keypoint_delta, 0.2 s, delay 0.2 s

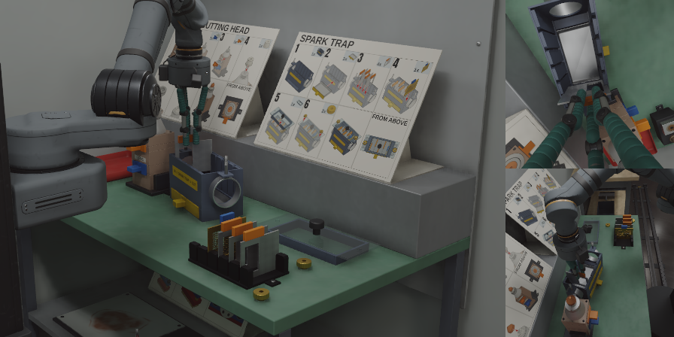R -150 469 1815, -1 100 0, -53 0 -85, 14. Camera 625, 0 29 96, 100 -1 0

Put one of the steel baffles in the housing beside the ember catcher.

R501531499492499489507499512
